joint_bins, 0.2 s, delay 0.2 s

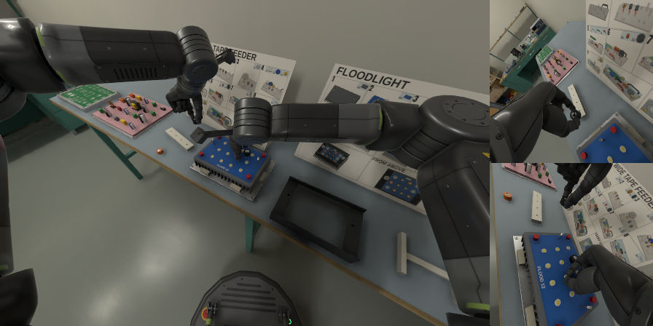R joints 104 15 -92 105 -121 77 -104, 495 60 70, 0 0 -100, 95 30 0, 0, tips 15 38 124, 16 55 125, 7 43 74, -10 41 66, -21 39 59. L joints 127 28 -114 91 80 -93 109, 580 200 143, 0 1 -100, -62 -78 0, 9, tips 15 -28 124, 16 -59 126, 6 -45 62, -10 -43 56, -22 -42 51. Torso joints 192. Base. Head 4 42. Camera 151 7 450, 63 5 -77, 7 -100 -1

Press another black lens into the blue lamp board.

131 128 130 127 132 130 126 0 128 128 128 128 128 128 128 128 128 128 128 128 128 128 128 128 128 128 128 128 128 128 0 128 128 128 128 128 128 128 128 128 128 128 128 128 128 128 128 128 128 128 128 128
